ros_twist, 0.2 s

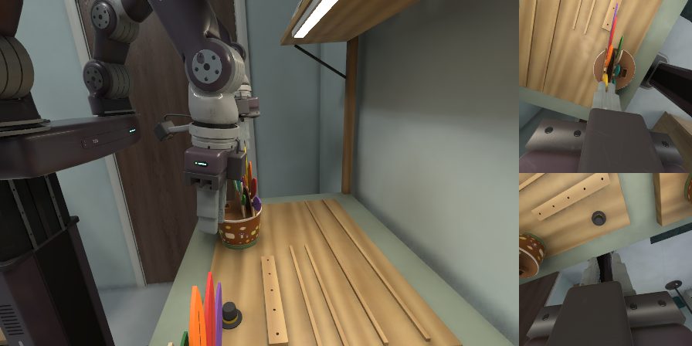R 402 -263 230, -15 4 -99, -22 -98 0, 24. L 454 34 289, 3 -17 -99, -98 -21 0, 2. Base. Camera 474 -621 413, 2 96 -30, 100 -5 -6

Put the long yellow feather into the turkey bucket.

right_twist: {linear: {x: 0.000, y: 0.000, z: 0.000}, angular: {x: 0.00, y: 0.00, z: 0.00}}
right_gripper: {position: 0.024}
left_twist: {linear: {x: -0.001, y: 0.000, z: -0.014}, angular: {x: 0.00, y: 0.00, z: 0.00}}
left_gripper: {position: 0.005}
cmd_vel: {linear: {x: 0.000, y: 0.000}, angular: {z: 0.00}}
